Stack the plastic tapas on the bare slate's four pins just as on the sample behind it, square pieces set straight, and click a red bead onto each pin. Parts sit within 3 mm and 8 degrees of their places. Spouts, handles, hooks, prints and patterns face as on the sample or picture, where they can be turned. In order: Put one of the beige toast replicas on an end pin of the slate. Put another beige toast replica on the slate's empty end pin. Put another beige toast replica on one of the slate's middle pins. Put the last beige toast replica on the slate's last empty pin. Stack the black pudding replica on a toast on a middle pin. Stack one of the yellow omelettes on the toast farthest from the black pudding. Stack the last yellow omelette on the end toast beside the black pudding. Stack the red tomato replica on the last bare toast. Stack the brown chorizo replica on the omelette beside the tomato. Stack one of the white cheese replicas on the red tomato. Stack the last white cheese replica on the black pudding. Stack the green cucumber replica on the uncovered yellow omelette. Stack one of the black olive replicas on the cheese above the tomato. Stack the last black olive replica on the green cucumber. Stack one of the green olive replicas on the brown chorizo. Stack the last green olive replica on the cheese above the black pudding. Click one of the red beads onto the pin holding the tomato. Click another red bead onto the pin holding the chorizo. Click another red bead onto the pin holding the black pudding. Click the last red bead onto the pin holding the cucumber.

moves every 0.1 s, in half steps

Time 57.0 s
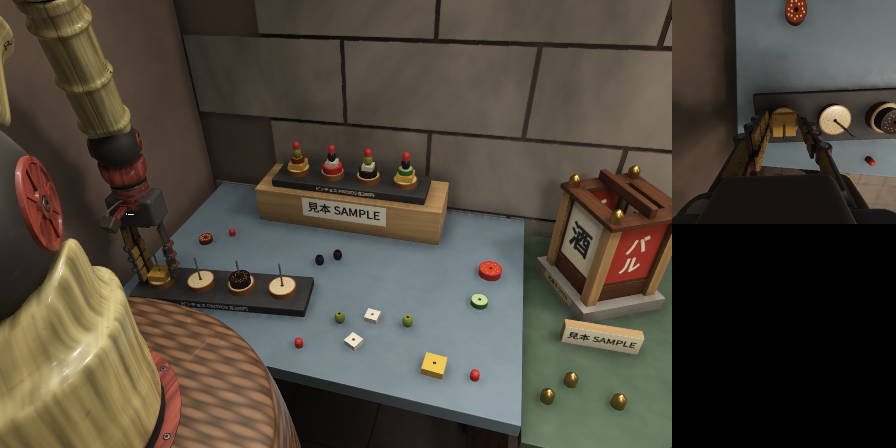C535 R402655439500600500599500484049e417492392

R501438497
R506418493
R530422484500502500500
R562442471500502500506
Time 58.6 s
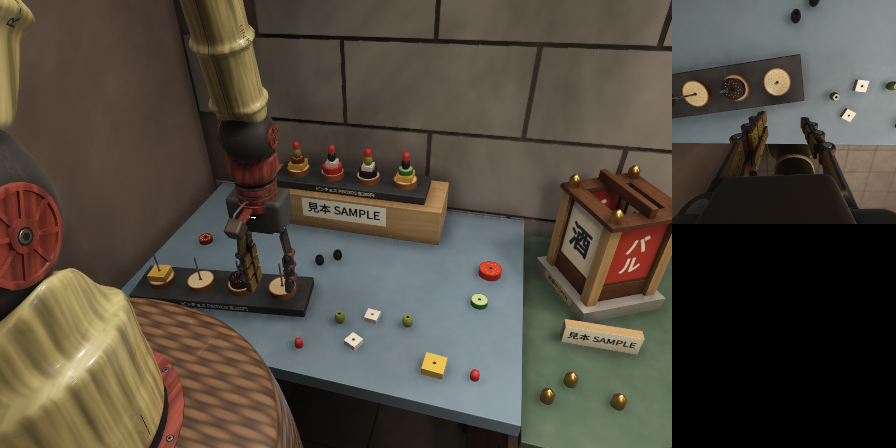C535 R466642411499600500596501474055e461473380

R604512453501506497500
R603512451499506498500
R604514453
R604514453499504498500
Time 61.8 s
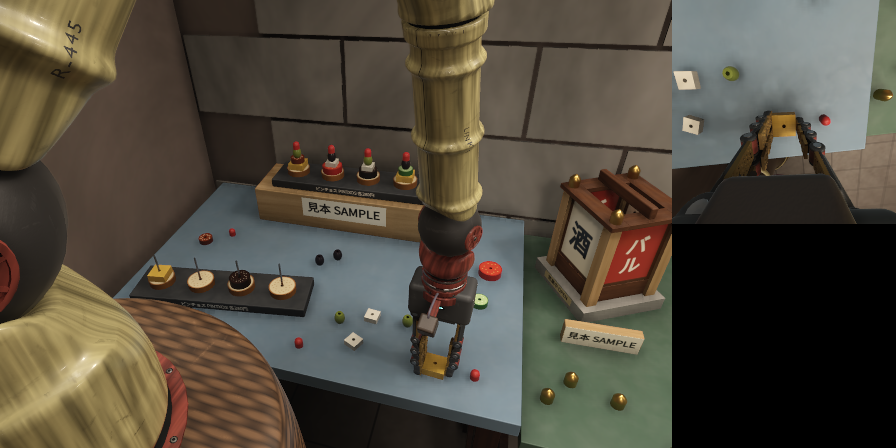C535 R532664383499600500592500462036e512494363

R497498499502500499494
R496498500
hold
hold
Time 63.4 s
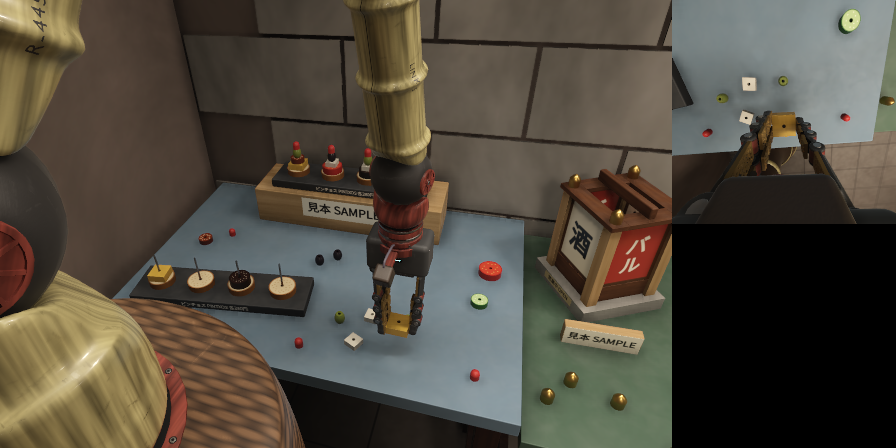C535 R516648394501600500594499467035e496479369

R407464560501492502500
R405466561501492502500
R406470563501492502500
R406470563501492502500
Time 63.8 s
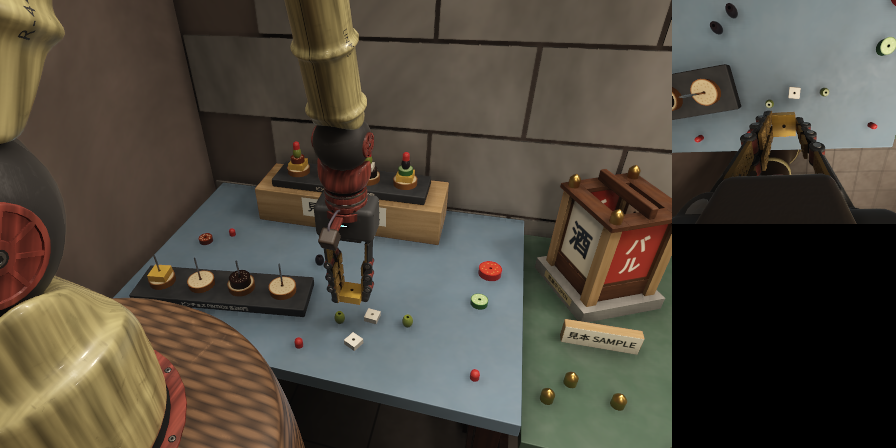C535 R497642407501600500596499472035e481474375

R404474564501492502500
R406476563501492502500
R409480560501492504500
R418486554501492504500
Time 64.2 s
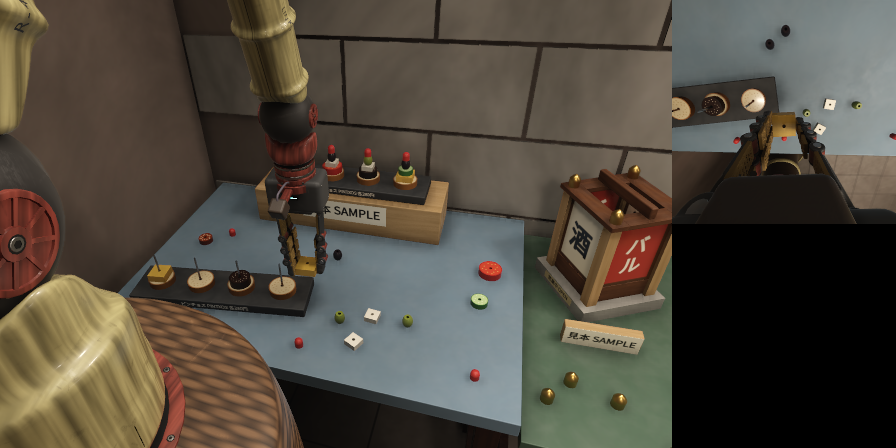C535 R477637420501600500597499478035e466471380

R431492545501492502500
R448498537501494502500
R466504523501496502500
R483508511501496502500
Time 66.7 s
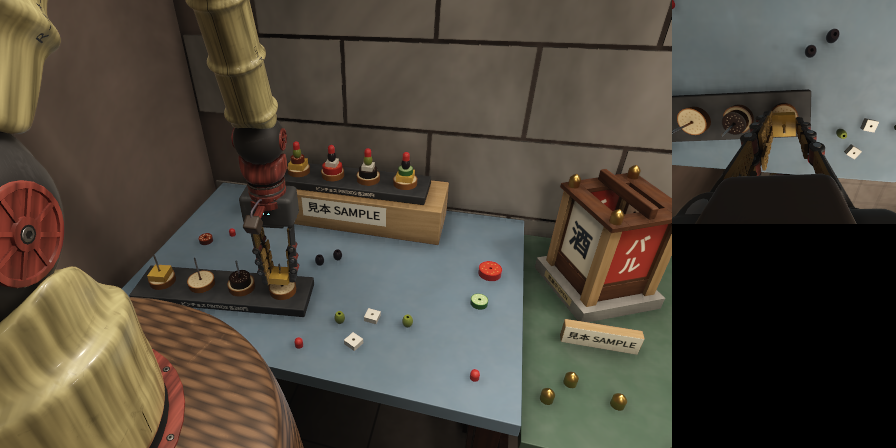C535 R465653428500600500599500483035e459485390

R501520497502500499513
R501506497
R501500497
R501498497
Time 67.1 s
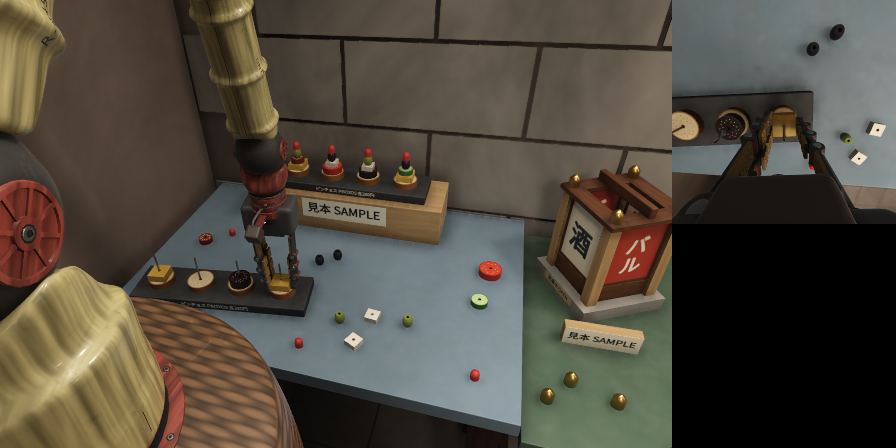C535 R465656428500600500599500483036e459488391

hold
hold
hold
hold
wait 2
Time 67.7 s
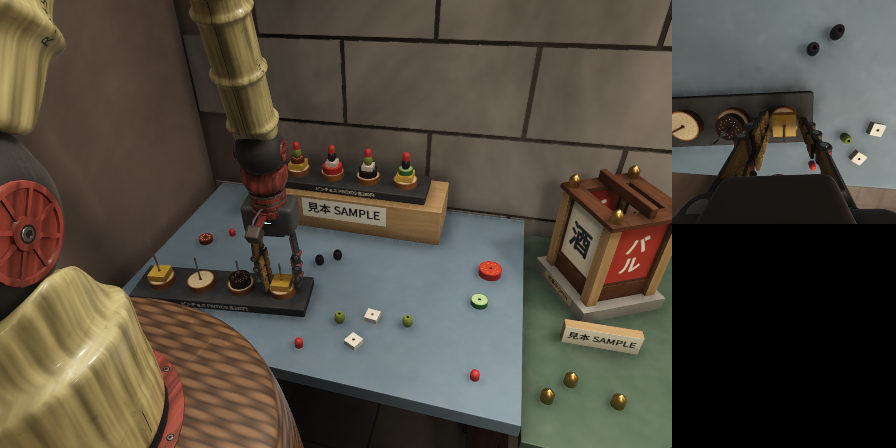C535 R465656428500600500599500483049e459488391

R501484497
R501466497
R501438497
R506418498
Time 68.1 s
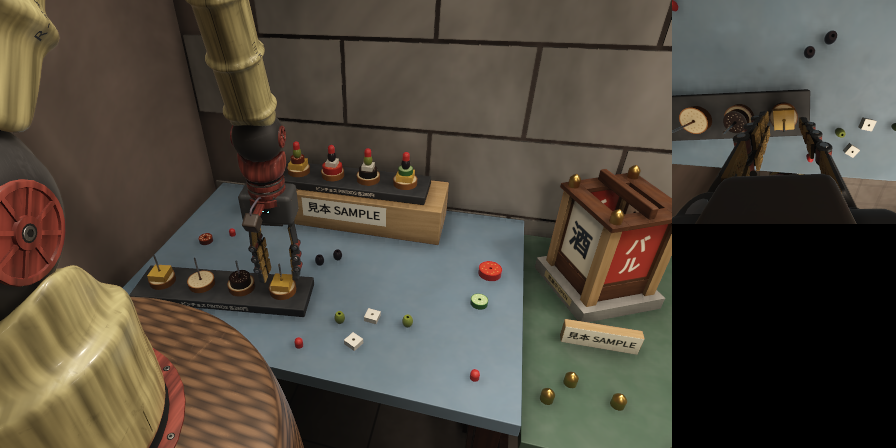C535 R465648428500600501599500483049e459483389

R533422503
R566442505498500501515
R595472509
R611492512
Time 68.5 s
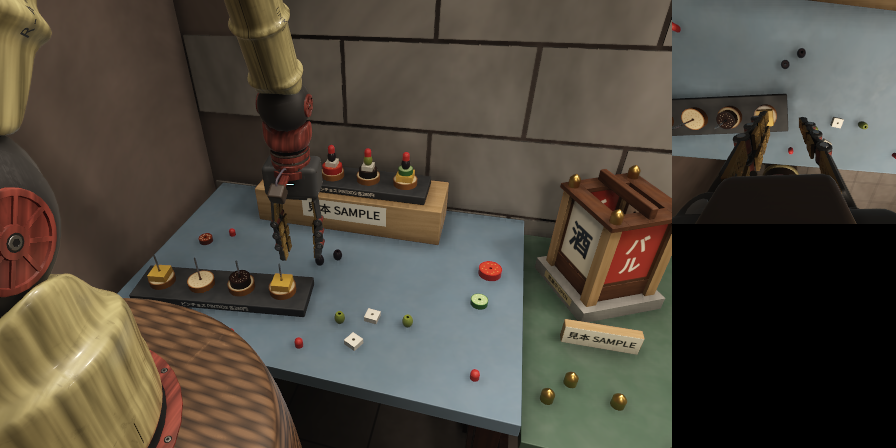C535 R479638430500600500599500483049e466475383

R615504510500500500500
R613506511
R610508508
R610510508
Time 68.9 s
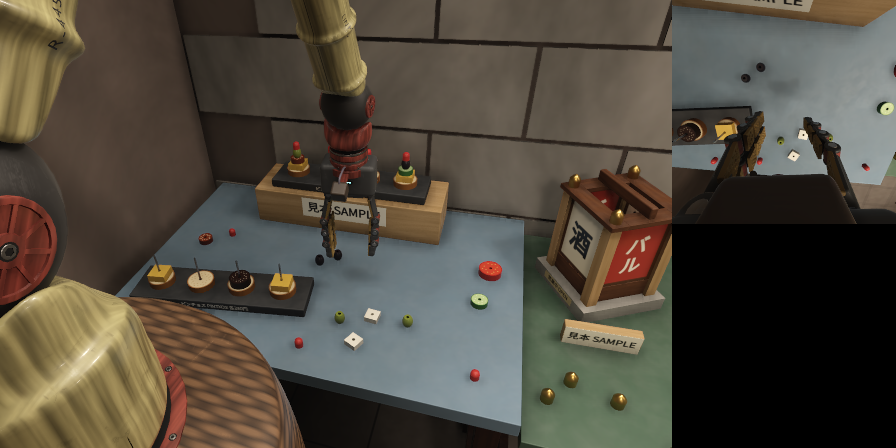C535 R503640432499600500599501483064e480480383

R613512511
R612514509
R613516511
R610516510
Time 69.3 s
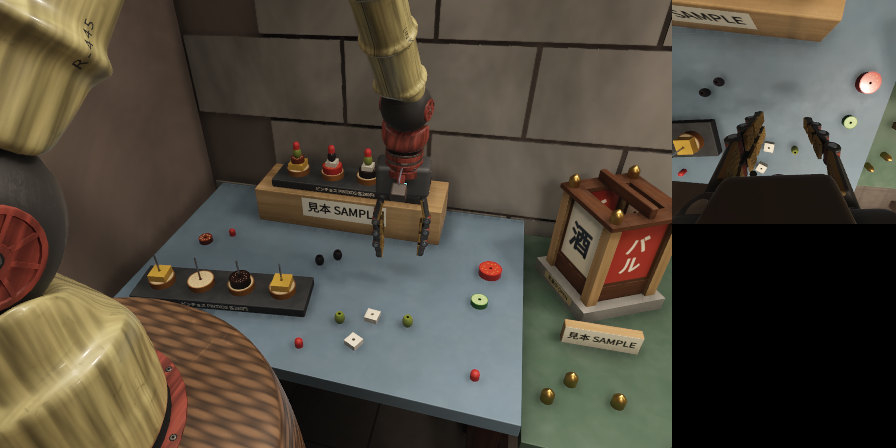C535 R526644435499600500599501483064e493488382

R609518511
R609518511
R609520511
R608522509
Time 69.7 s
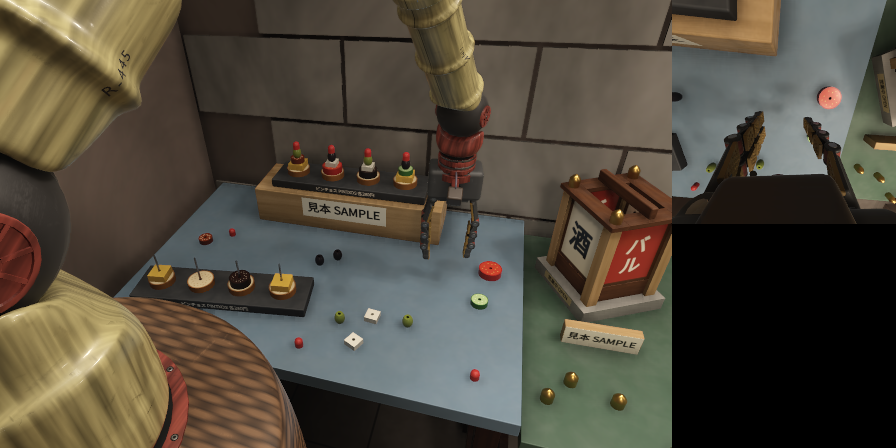C535 R549649438499600500599501483064e505499382

R600522510
R591524509
R573522507
R555520505
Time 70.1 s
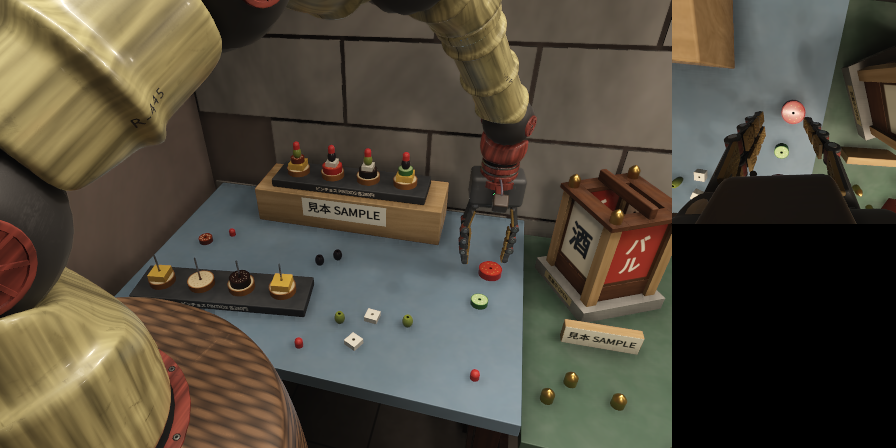C535 R567654440499600500599501483064e515513381

R532514505
R515510501
R504506499
hold
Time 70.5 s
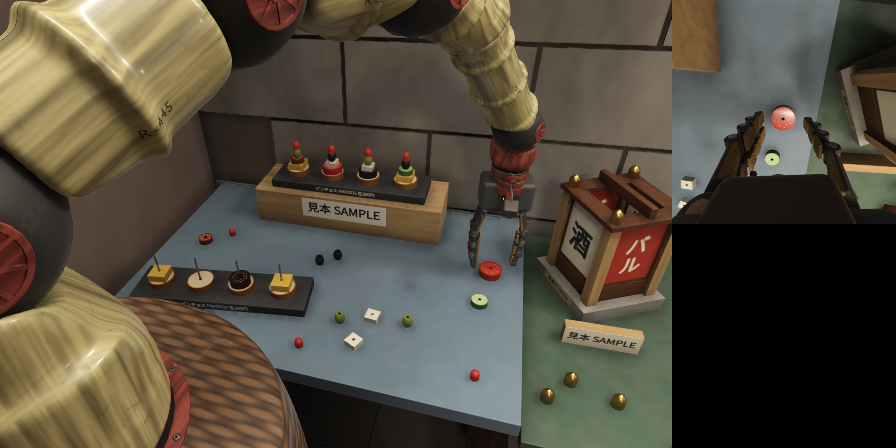C535 R571657440499600500599501483064e517519380

hold
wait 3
R493494498
hold
R494494500
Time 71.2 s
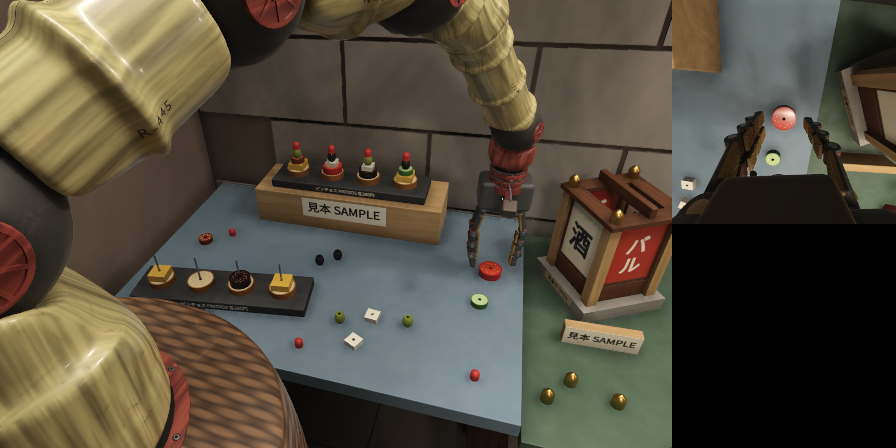C535 R570657440500600500599500483064e517518381

hold
R497496499
hold
R497506499
R497516499
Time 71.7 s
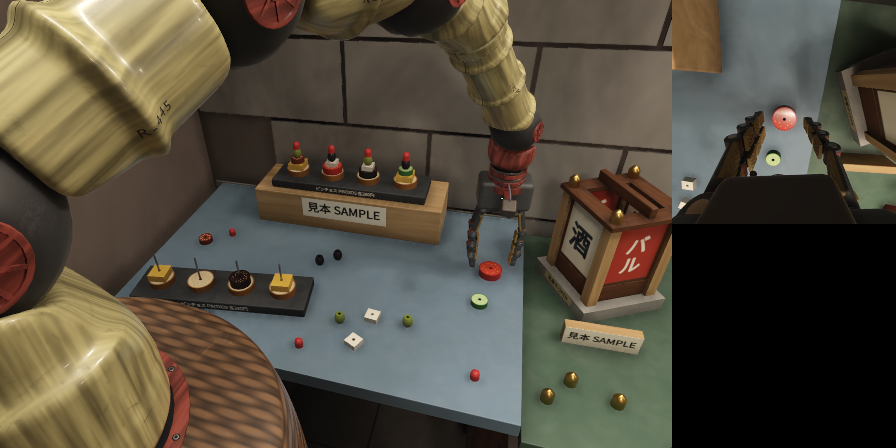C535 R570657441500600500599500483064e517519381

R497524499
R497526499500500500477
R497520499
R497514497
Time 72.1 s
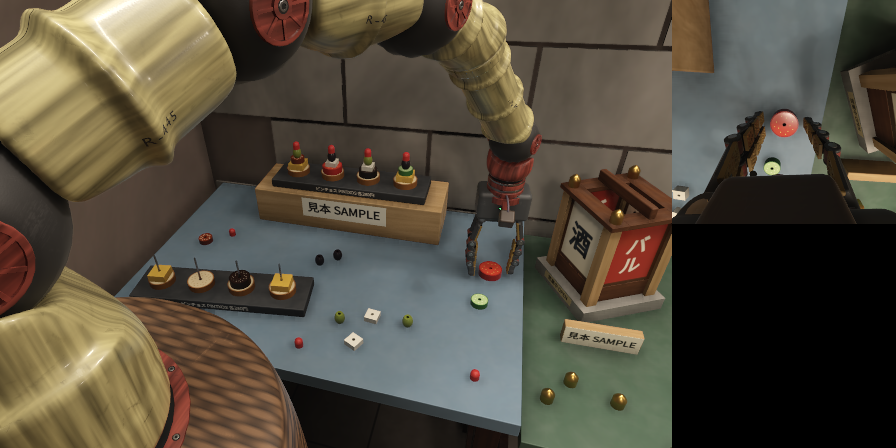C535 R570663441499600500599501483064e517524381

R497504499
hold
hold
hold
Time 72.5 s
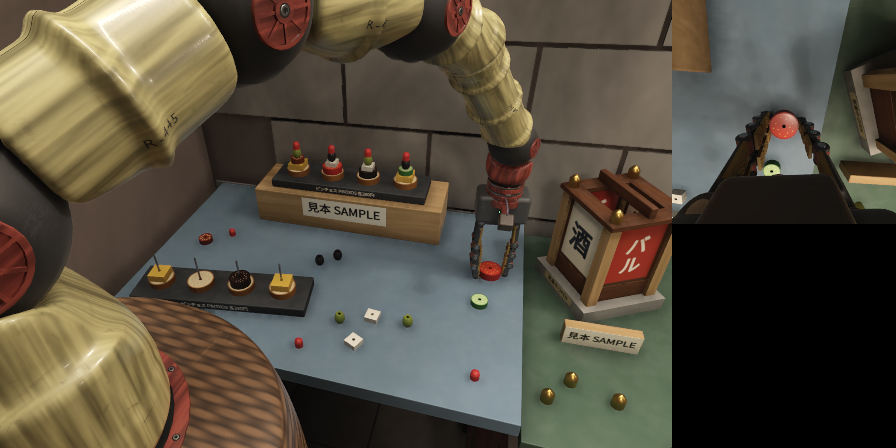C535 R570664441499600500599501483044e517525381

hold
hold
R497482499500500500496
R493466498
R470448499
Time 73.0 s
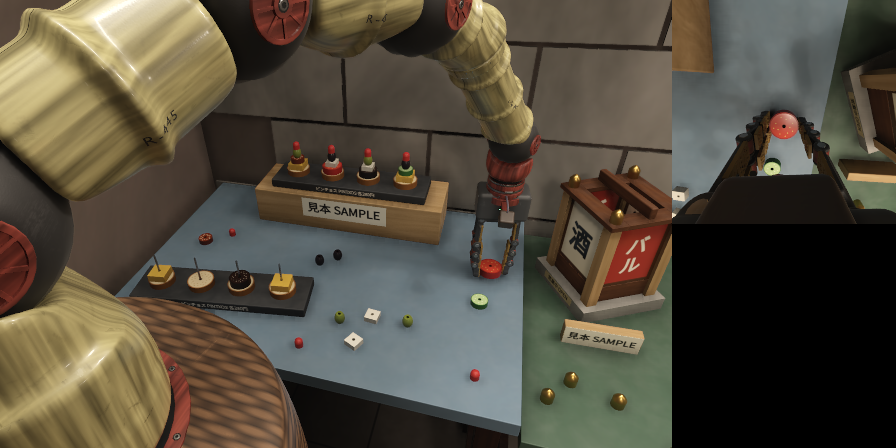C535 R570662441499600500599501483044e517522381

R438444495
R409450496
R392460496
R385468494
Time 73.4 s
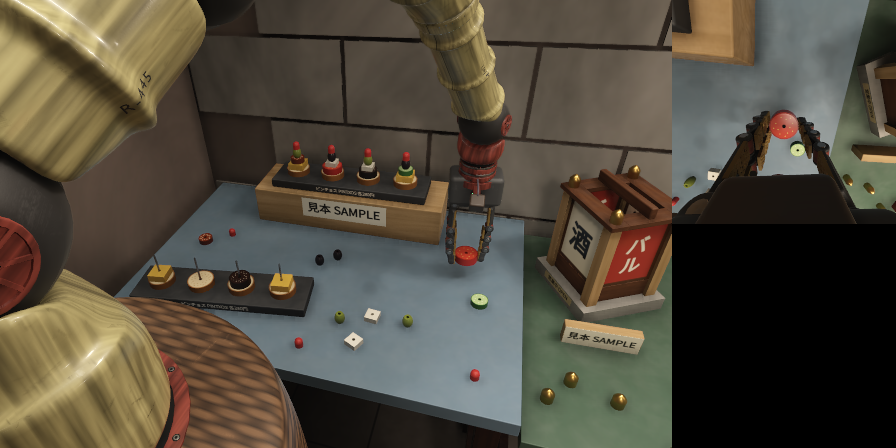C535 R554652440500600501599500483043e509506382

R383472495
R383474495
R381476495
R381476495
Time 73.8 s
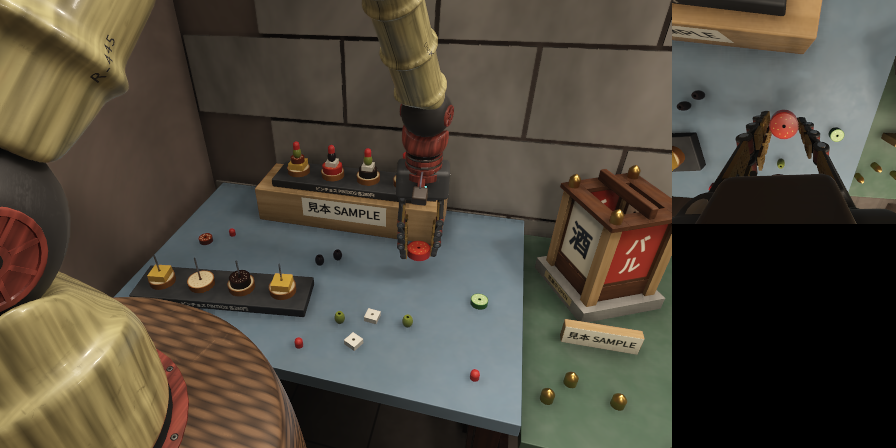C535 R530647439500600500599500483043e496494384

R383478495
R383478495
R383480495
R383480495
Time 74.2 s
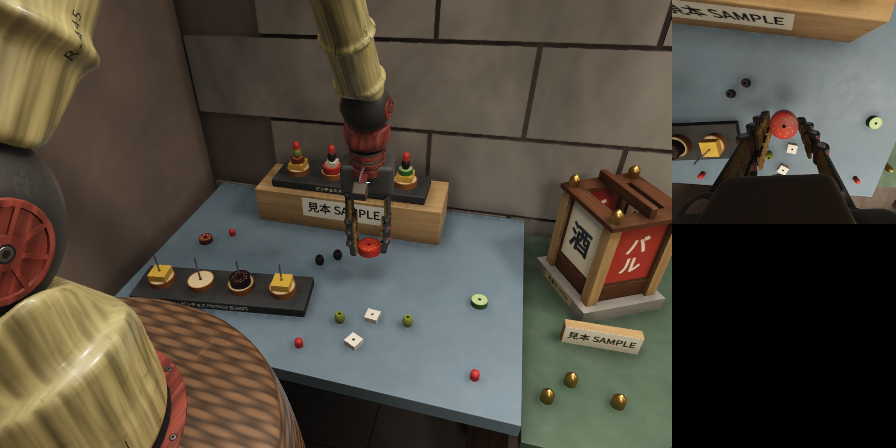C535 R505644438500600500599500483043e482486386

R383480495
R383482495
R383482495
R385484494
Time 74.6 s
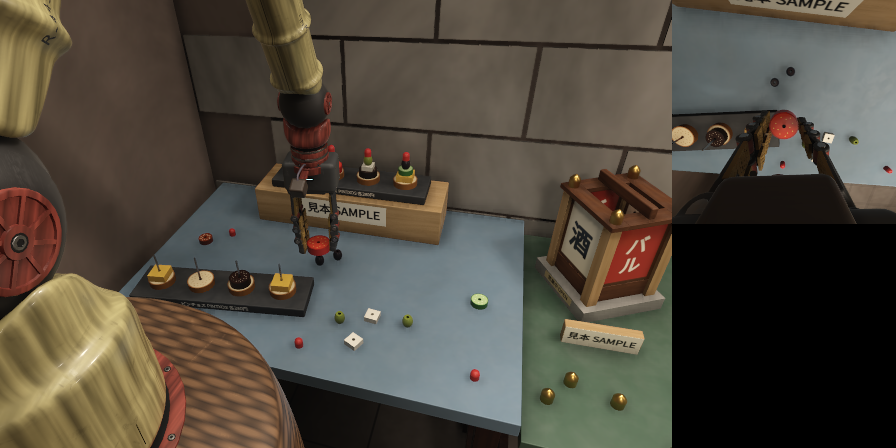C535 R481640438500600500599500483043e467480387

R385484494
R385484494
R383484495
R383486495
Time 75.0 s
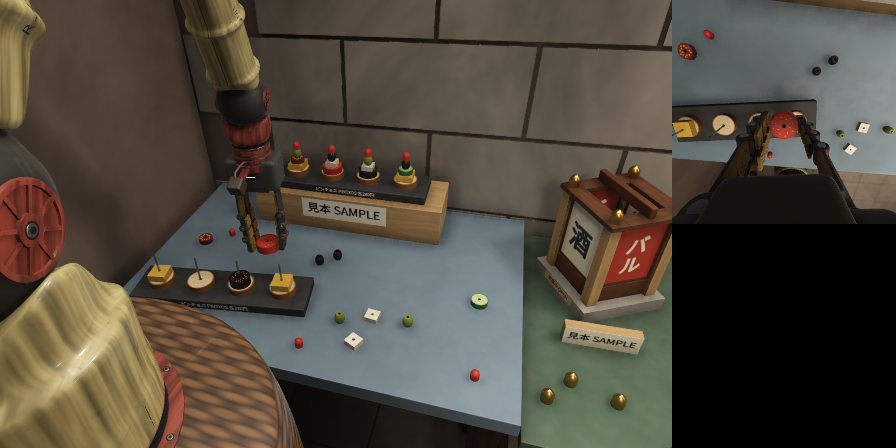C535 R457638437501600500599499483043e452476386

R385488494
R389490495
R397494494
R413498496
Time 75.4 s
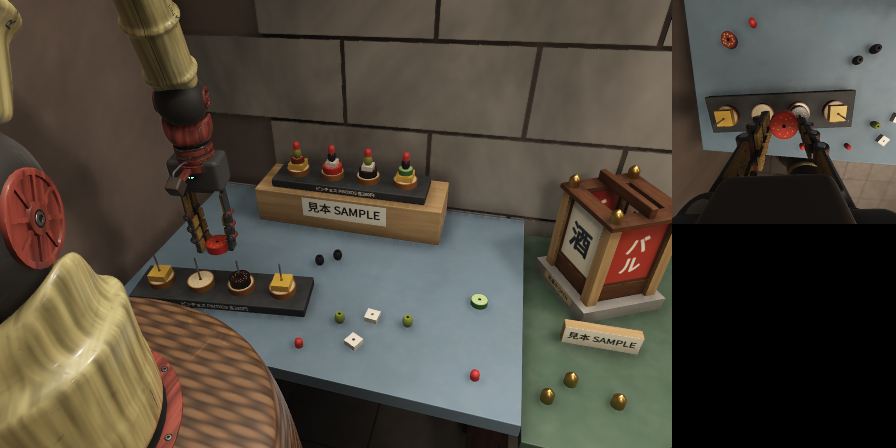C535 R434636436501600500599499483043e438475385

R432502496
R458504496
R478504498
R493502498
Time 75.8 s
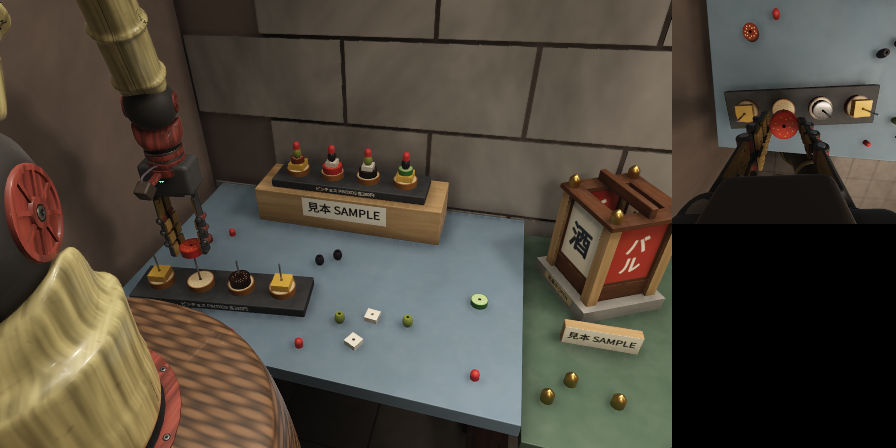C535 R423638435500600500599500483043e431476386

hold
hold
hold
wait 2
R503498497
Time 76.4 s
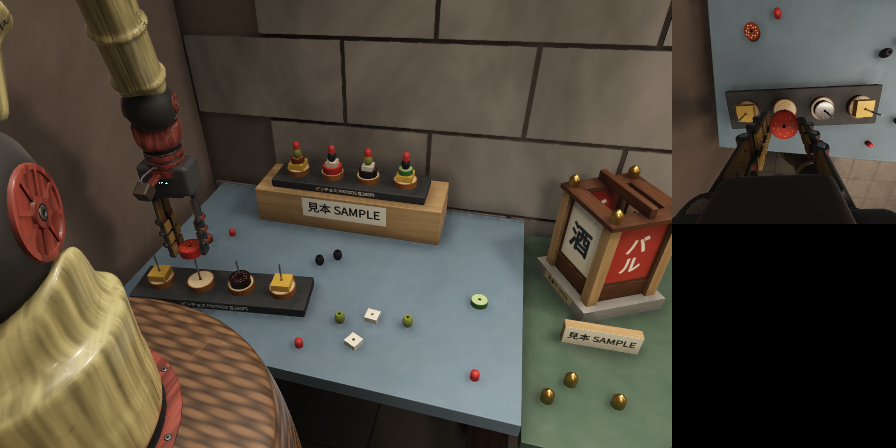C535 R423638435500600500599500483043e431476386

hold
R503496497
hold
hold
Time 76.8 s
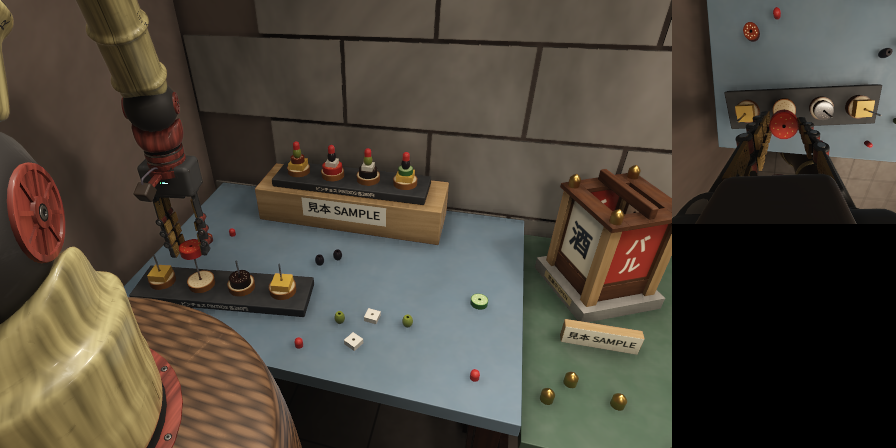C535 R423638435500600500599500483043e431476386

R501502497
R501510497
R501516497
R501518497
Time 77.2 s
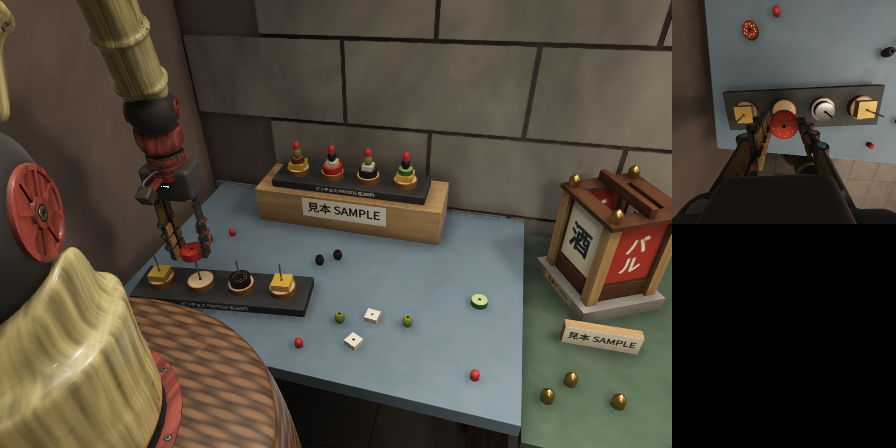C535 R423640435500600500599500483043e431478387

R501532497
R501546497
R501552497
R501548497
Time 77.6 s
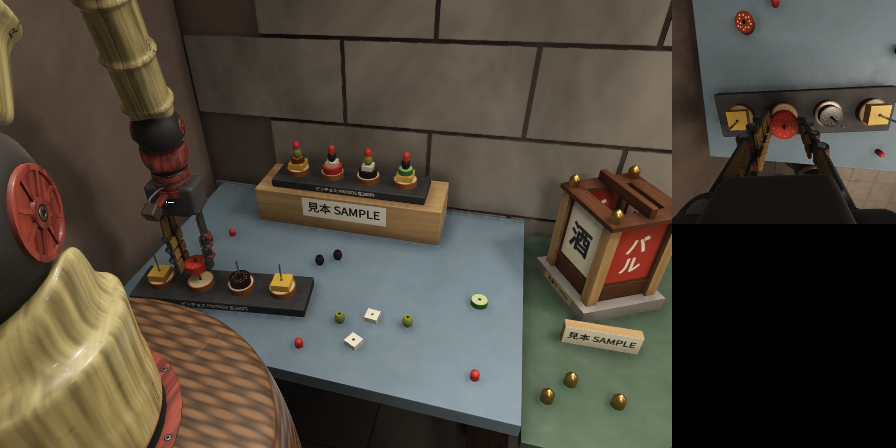C535 R423649436500600500599500483043e431485391

R501536497
R501520497502500499514
R501508497
hold
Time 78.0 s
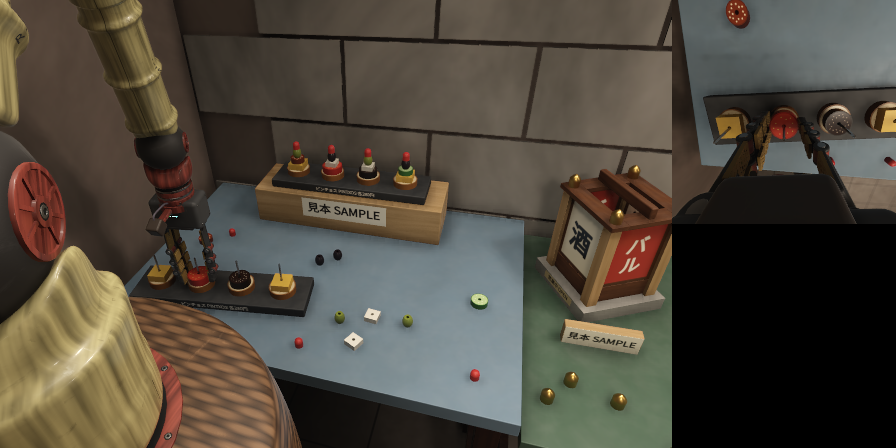C535 R423656435500600500599500483043e430490393

hold
hold
hold
hold
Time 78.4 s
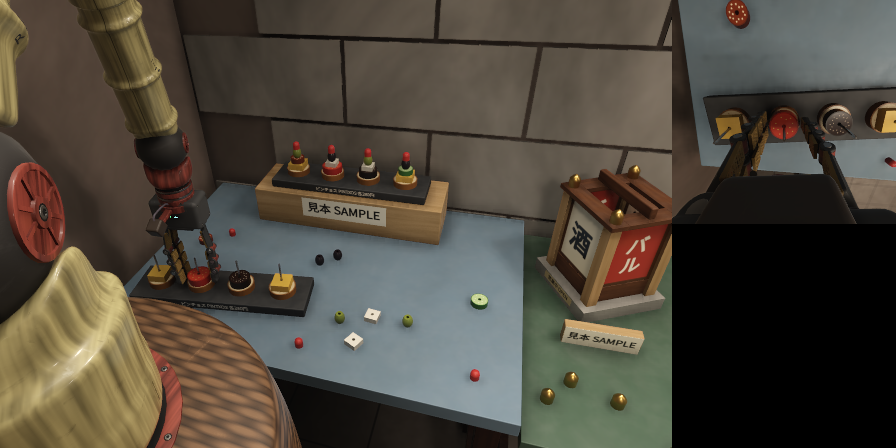C535 R423656436500600500599500483058e430490393

hold
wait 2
R501484497
R501466497
R501436497
